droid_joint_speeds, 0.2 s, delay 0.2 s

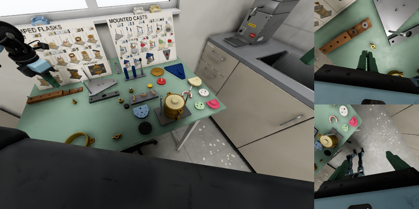R joints 11 136 35 105 137 -91 35, 395 -308 1234, 0 0 -100, 0 -100 0, 110. L joints 126 77 -99 91 -88 93 1, 462 530 1002, 1 1 -100, -21 -98 -1, 6. Torso joints 437. Base. Head 8 54. Camera 170 10 1338, 58 8 -81, 14 -99 0

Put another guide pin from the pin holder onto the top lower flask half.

[0.00, 0.00, 0.00, 0.00, 0.00, 0.00, 0.00, 0.00, -0.04, -0.33, 0.14, 0.37, 0.09, 0.05, 0.70, 1.00, 0.000, 0.000, 0.000, 0.00, 0.00, 0.00]
